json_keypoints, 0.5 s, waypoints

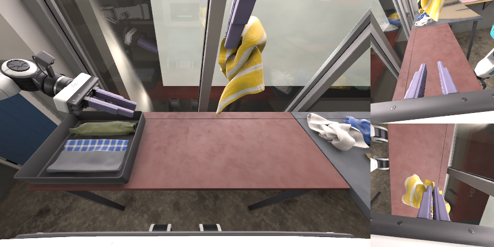R 434 -92 1208, 25 0 -97, 97 -3 25, 4. L 452 178 1006, 0 -89 -45, -100 0 0, 28. Base. Head 0 49. Camera 148 0 1281, 66 0 -75, 0 -100 0
{"right": {"points": [404.3, -91.9, 1324.0, 422.7, -91.9, 1204.8, 446.3, -92.7, 1210.9]}, "left": {"points": [451.4, 285.6, 1060.0, 427.8, 178.3, 1006.0, 475.8, 178.4, 1006.1]}, "base": [0.0, 0.0, 0.000], "head": [-0.002, 0.851]}

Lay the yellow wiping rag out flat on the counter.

{"right": {"points": [398.4, -53.7, 1327.5, 414.4, -53.4, 1207.8, 440.3, -53.5, 1214.2]}}
